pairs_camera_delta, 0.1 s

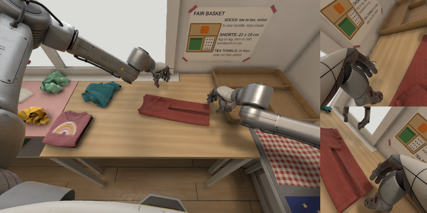R 262 -3 685, -1 55 84, -32 -80 52, 45, tips 14 20 134, 25 82 136, 6 82 135, -11 82 131. L 11 -132 768, 5 58 82, -68 62 -39, 46, tips 14 -20 134, 25 -82 135, 6 -82 135, -11 -82 132. Base. Head 9 52. Camera 1484, 0 -62 -79

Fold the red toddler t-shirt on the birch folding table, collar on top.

R: position x=-4 y=+10 z=-3 rotation rx=-0.6 ry=-5.4 rz=-6.0 grip=+1 thumb thumb_x=+0 thumb_y=-1 thumb_z=+0 index index_x=+0 index_y=+0 index_z=+0 middle middle_x=+0 middle_y=+0 middle_z=+0 ring ring_x=+0 ring_y=+0 ring_z=+0 | L: position x=+20 y=+5 z=-3 rotation rx=+0.0 ry=+3.6 rz=+5.4 grip=+1 thumb thumb_x=+0 thumb_y=+0 thumb_z=+0 index index_x=+0 index_y=+0 index_z=+0 middle middle_x=+0 middle_y=+0 middle_z=+0 ring ring_x=+0 ring_y=+0 ring_z=+0
